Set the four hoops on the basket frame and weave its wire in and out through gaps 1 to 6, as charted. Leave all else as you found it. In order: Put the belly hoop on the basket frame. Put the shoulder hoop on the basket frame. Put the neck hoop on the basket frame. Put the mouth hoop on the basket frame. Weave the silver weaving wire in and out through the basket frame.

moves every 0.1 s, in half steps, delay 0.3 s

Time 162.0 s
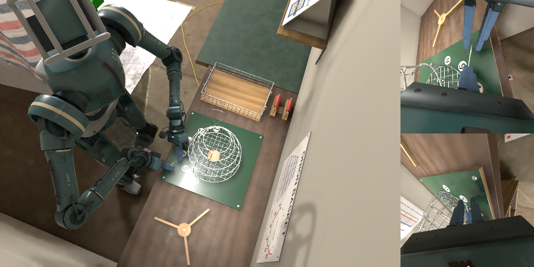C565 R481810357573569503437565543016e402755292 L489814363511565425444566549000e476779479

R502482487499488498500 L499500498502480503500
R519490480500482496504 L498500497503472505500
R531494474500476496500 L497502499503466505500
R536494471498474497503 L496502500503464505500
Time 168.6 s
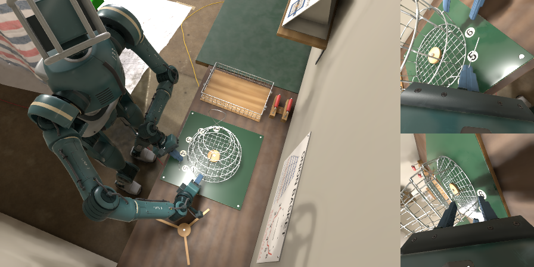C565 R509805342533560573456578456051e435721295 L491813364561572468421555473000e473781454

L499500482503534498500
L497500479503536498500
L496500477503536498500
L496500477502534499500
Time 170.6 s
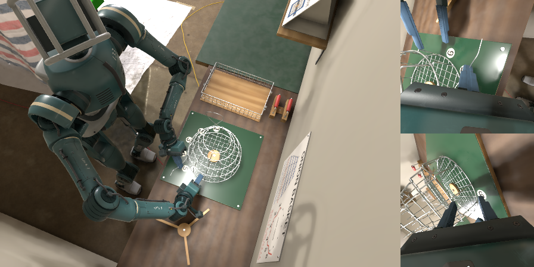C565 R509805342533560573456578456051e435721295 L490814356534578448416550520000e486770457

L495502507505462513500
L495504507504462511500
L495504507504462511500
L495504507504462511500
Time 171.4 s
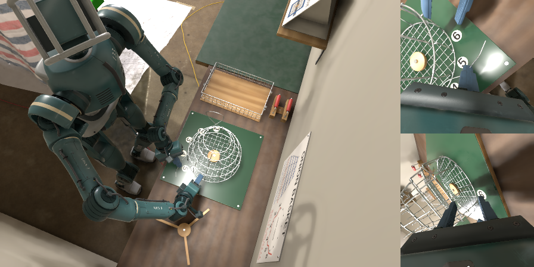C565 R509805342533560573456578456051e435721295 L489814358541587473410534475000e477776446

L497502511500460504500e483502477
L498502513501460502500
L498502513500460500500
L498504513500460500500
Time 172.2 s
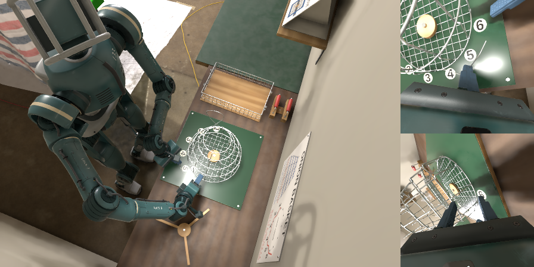C565 R509805342533560573456578456051e435721295 L489815362545589499438530427000e468778435

L498502513502460499500
L498502513503462498500
L499502514503462498500
L498502513503470501500
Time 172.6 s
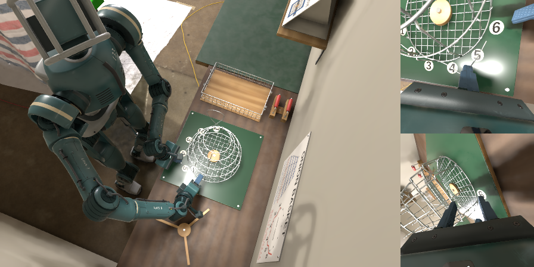C565 R509805342533560573456578456051e435721295 L489815364544589510458531414000e465778432

L499502510503478501500
L499502507502486499500
hold
hold
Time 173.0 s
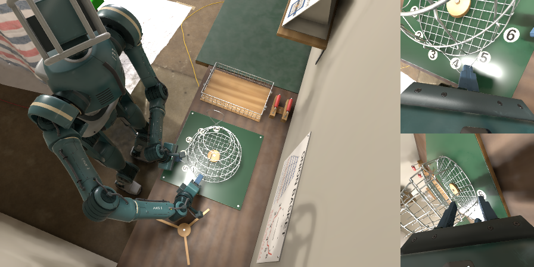C565 R509805342533560573456578456051e435721295 L489815366541588522480532407000e461777427

Le507496501
Le527486503
Le543476503
L498500501e548470501
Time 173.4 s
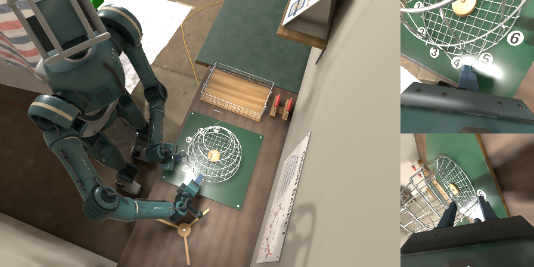C565 R509805342533560573456578456051e435721295 L489815366541588524486532406000e462776427

Le547466499
R500500500 Le545462498
Le544458496
Le540456494
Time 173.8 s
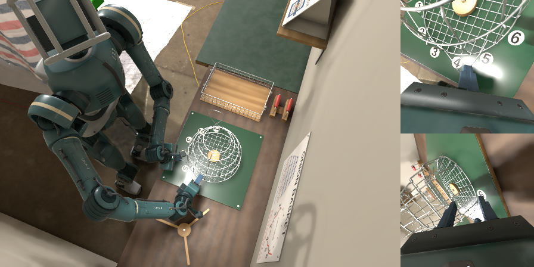C565 R509805342533560573456578456051e435721295 L489815366541588525486533407000e472770427

Le536452491
L500500500497496502500e530456492
L500502500495490503500e519474497
L502500499494486506500
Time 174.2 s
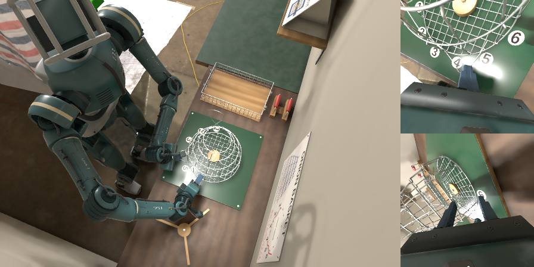C565 R509805342533560573456578456051e435721295 L489815366541588525486533407000e481760425

L507500496494484506500
L516500491497488504500
L522498486505498502500
L527496483513508499500
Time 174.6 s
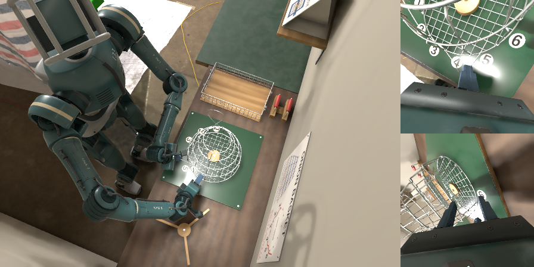C565 R509805342533560573456578456051e435721295 L490816366537590524492529405000e483757425

L528498484516518496500
L525498488518526495500
L521496493517530493500
L519496494516532491500
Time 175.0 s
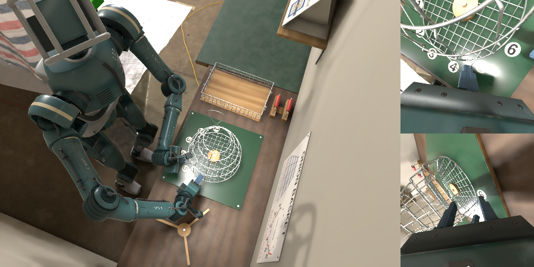C565 R509805342533560573456578456051e435721295 L494815363537588530491535407000e480754419

L518498495516534491500e501486493
L516498496513532490500
L513498495508524493500
L511498496506516494500
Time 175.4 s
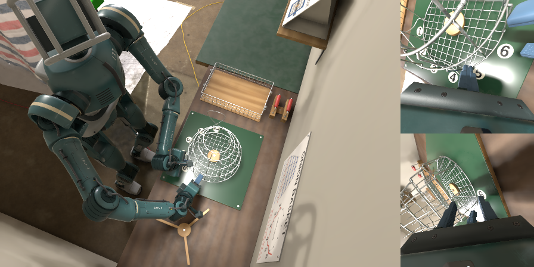C565 R509805342533560573456578456051e435721295 L499815361548582531473547416000e479751416

L511498499503508496500
hold
hold
R500502504503498498492e494514497 L510500497502506499500
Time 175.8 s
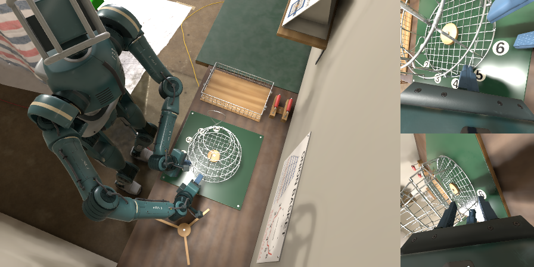C565 R509805342533560573456578456051e435721295 L500815361556578528462554425000e480750416

R497502511507494496478e490528494 L510500494504510500500
R493504516512488493500e489538497 L512500493506512499500
R493506520516484491480e492546502 L512500493506514499500
R494506517514488492500e498534505 L512498493505514497500
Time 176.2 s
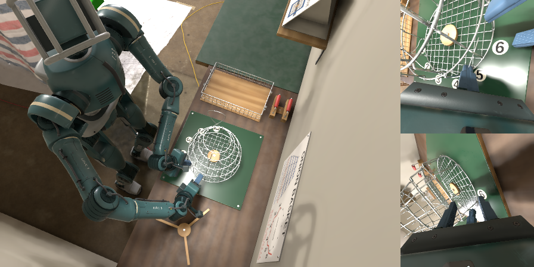C565 R509805343533558574457580457047e434724295 L500815361556578527459555427000e480750416

R497504511509492495500e500520504 L512498493503512498500e501502502
R499502507505496497500e499510503
L510498494499504498500
hold
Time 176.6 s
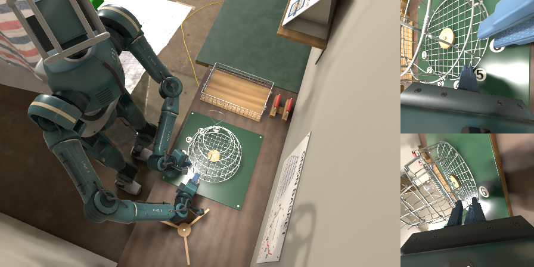C565 R507806347529549582465585461022e433730295 L500815361558577527453558433000e479750416

hold
hold
hold
R502502499
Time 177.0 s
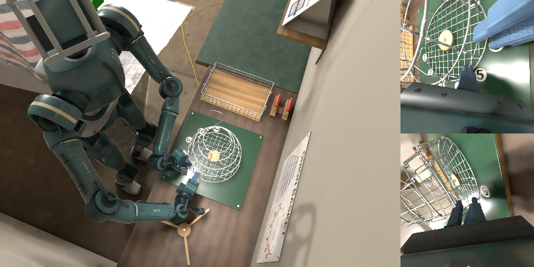C565 R507806348528547584467587463022e433732296 L501815360558577526451559435000e480750416

hold
R502502499 L510500492
hold
R502502499
R503502501500498500497
R504506507
R506510515500500500497
R507512517
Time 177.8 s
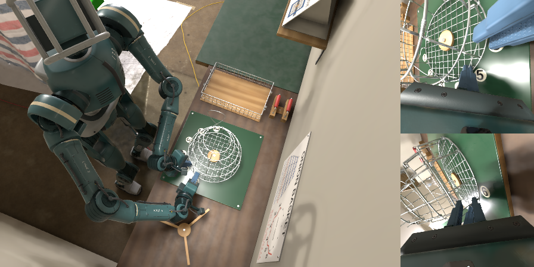C565 R507806348528547584467587463022e434732296 L501815360558577526451559436000e479750416

R508512518
R509512516
R508512514
R505508509
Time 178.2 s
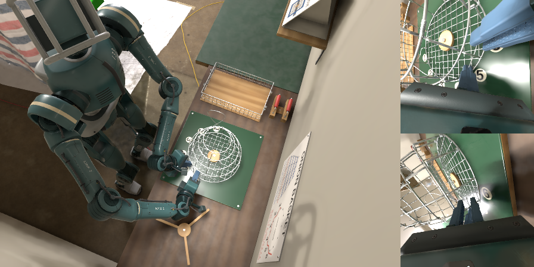C565 R508808351528547584468587462016e435733297 L501815360558577526451559436000e479750416

R502504503500500500497
hold
R500500500500500500487 L509498495
hold
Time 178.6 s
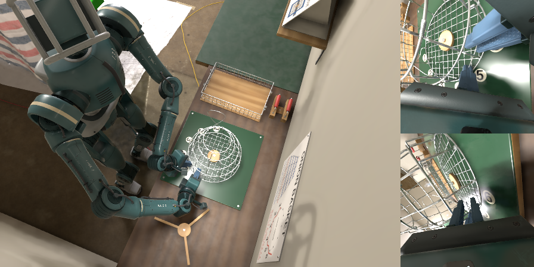C565 R509810354528547584468587462016e437735299 L501815360558577526451559436000e479750416

hold
R501502497
hold
hold
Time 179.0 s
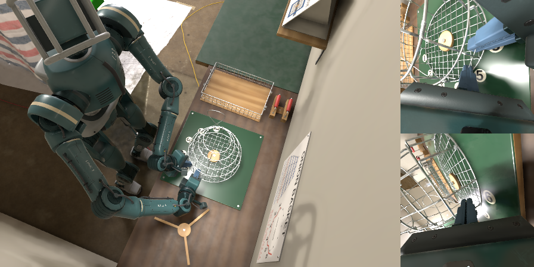C565 R509810354528547584468587462000e437735299 L501815360558577526451559435000e479750416

hold
L507498496499500498512
hold
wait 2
R502500492498504501500 L494496497
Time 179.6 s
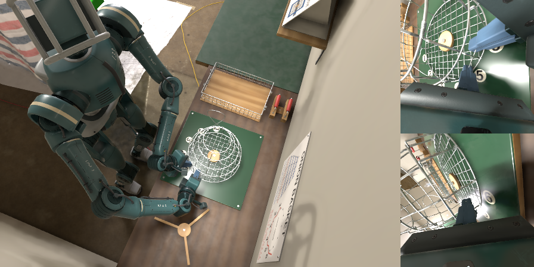C565 R509810354528547584468587462000e437735299 L501815360558577526451559435003e479750416

R504500482497510504500 L484486493
R508502468495518507500 L473476488500500500509
R510504451494528510500 L463472486
R510504440491534509500 L455466493500506500518
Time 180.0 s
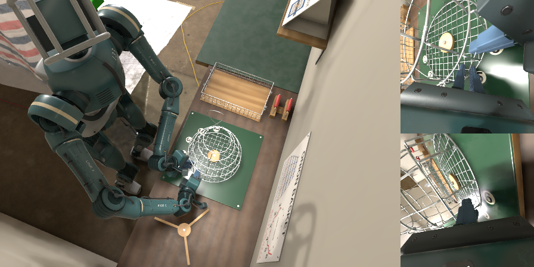C565 R509810354529547583466586463000e436735298 L501814359559577525452559435012e479749415

R506502442491536509500 L451458507499516503500
R505500442490538508500 L461458524498524505515
R503500443490538506500 L480466538497530506500
R502500442490538506500 L492472543497534506513
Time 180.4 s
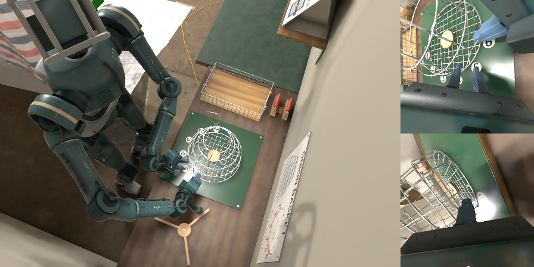C565 R510811347540553575453582467000e432731294 L492807358560577523449558437031e480748416

R500500438490538506500 L495476544497534506500e553478562
R501500431490540506500 L495476544497532506508
R503500423490540506500 L493474545498534508500
R504500413490538506500 L492474543498534508508
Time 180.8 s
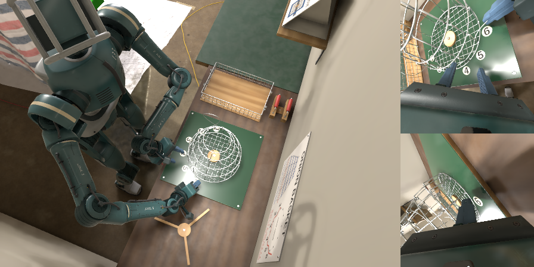C565 R510811340553559560441577476000e426728290 L488799366560580506433554449053e492744428

R506498403489534504500 L494476542498534505500
R508498399489526504500 L494476542498534505509
R509498401489518504500 L493474545497532506500
R511498400489514504500 L493474545497532506508
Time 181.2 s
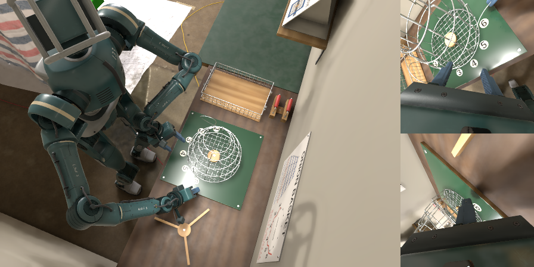C565 R510811330563565544433573487000e422724288 L486793377554583488419548467069e501739444

R511498400490512503500 L492474543497532506500
R513498396490512503500 L493478536498530505504
R512498395488514502500 L496484525499522503500e506476556
R510498403 L498490513499512503500e504482537
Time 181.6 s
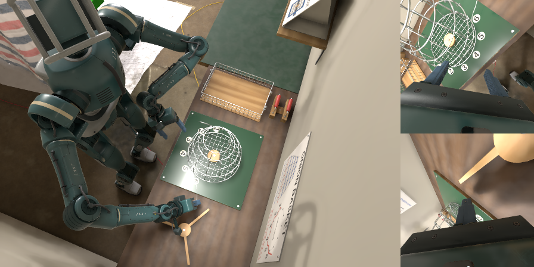C565 R512811317563569536430570489000e423720288 L484787387545585473411544488086e506733462

R508500415488512500500 L499498503e501494513
R506502424e494502497 Le501498502
R506500424490512499500e491504496
R505500426490512499500e494504497
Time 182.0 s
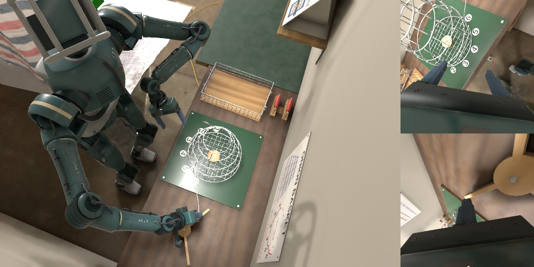C565 R514810306562571533428568489000e425719289 L483783393539585465409542500090e507730470

R506498424488512500500e494504497
R505500426488512500500
R504500417487514498500
R506500416489514497500
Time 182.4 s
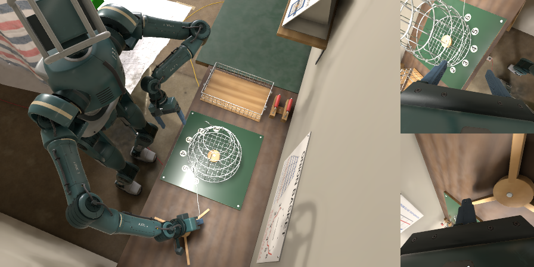C565 R515810300562572531427568489000e425720289 L483783393539585466409541500090e507730470

R506498416489514497500
R504498413487514498500e491508496
R504500413487514498500e491512496
R504498409487516498500e494510497
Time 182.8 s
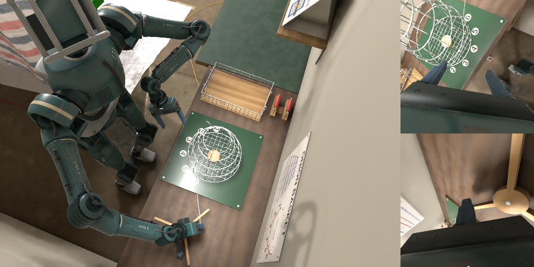C565 R516811295562573529427567489000e425722289 L483783393539585466409541500090e507730470

R504498404485516497500 L502500495
R502500405
R505496401486516496500
R504496397485518497500
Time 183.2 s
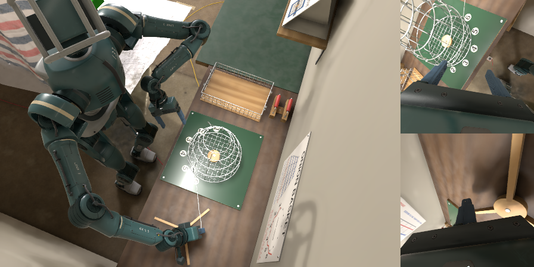C565 R517811290562574527426566488000e425725290 L483783393539585465409541500090e507730470

R504498400485518497500e496508500
R501506497502500499500e497500499
hold
hold
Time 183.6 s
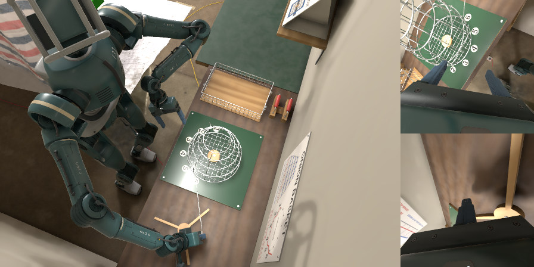C565 R518811285562574526426566488000e426726290 L483783393539585465409541500090e507730470

hold
hold
hold
R500500491498502501500
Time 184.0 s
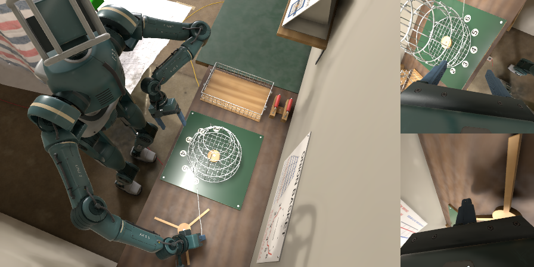C565 R518812285562574527426567489000e426726290 L483784392539586466409541500090e507730469

R500498484
R503498477497504499500
R501498470495504498500e496508497
R502498462493506499500e492508498
